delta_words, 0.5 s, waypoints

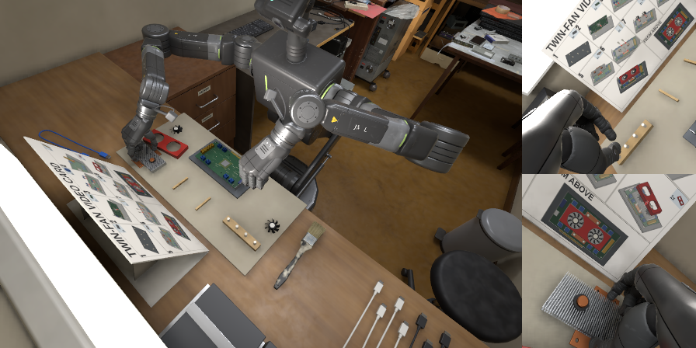R -339 701 570, 0 100 0, -66 0 -75, 35, tips 15 12 124, 15 81 125, 6 44 75, -10 40 66, -21 39 60. L 29 530 363, 3 100 -4, 85 0 53, 0, tips 16 -38 123, 17 -56 123, 7 -43 73, -10 -41 65, -21 -39 59. Base. Camera 1531, 7 81 58, 100 -9 0

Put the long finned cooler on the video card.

R down 4 tipaway 0 close 18t502526495i503473495m500500497r500500497l501500497 L left 37 down 10 near 17 tipnear 5 cw 41 tipright 1 open 6t499507502i498495502m500500501r500500501l500500501 B500500500
